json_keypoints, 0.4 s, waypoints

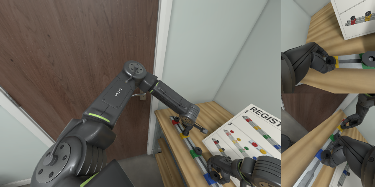R 418 -61 53, -11 -18 -98, 47 86 -21, 16, tips 13 19 104, 12 57 105, 5 37 54, -8 34 49, -18 34 44. L 527 105 54, -19 0 -98, -98 2 19, 15, tips 15 -20 104, 12 -59 105, 6 -36 54, -8 -33 49, -18 -33 44. Base. Camera 115 63 547, 58 59 -57, 71 -70 0
{"right": {"points": [430.9, -39.7, 170.5, 409.8, -76.2, 56.7, 426.8, -45.5, 49.3], "thumb": [12.7, 18.6, 104.4], "index": [12.2, 57.4, 104.6], "middle": [5.3, 36.6, 54.3], "ring": [-8.0, 33.7, 49.1], "little": [-17.7, 33.7, 44.4]}, "left": {"points": [549.8, 104.9, 171.6, 509.5, 105.7, 57.2, 543.5, 105.2, 50.5], "thumb": [14.8, -20.3, 104.3], "index": [12.1, -58.6, 104.9], "middle": [5.7, -36.4, 53.9], "ring": [-8.1, -33.5, 49.2], "little": [-17.7, -33.1, 44.4]}, "base": [0.0, 0.0, 0.000]}

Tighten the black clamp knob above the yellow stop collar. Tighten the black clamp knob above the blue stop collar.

{"right": {"points": [443.6, -59.7, 171.0, 410.6, -60.0, 55.2, 430.2, -60.3, 51.3], "thumb": [18.4, 50.0, 92.1], "index": [17.8, 29.5, 93.1], "middle": [5.3, 37.4, 53.3], "ring": [-8.9, 34.9, 47.3], "little": [-17.7, 34.7, 43.0]}, "left": {"points": [540.0, 87.2, 171.0, 520.7, 113.6, 55.1, 532.0, 97.1, 51.3], "thumb": [13.4, -44.2, 96.4], "index": [16.1, -33.6, 95.9], "middle": [5.7, -37.4, 52.8], "ring": [-8.1, -34.4, 48.4], "little": [-17.6, -33.8, 43.4]}, "base": [0.1, 0.0, 0.000]}
